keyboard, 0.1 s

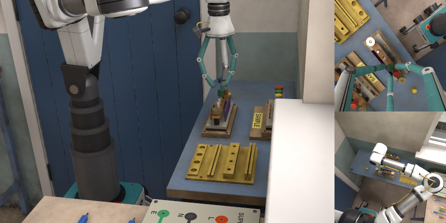R 124 455 1188, 0 100 0, -14 0 99, 27, tips 0 -20 200, 17 10 200, -17 10 200. Base. Camera 569, -3 41 91, 100 7 0

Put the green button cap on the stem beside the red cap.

> f3 x1
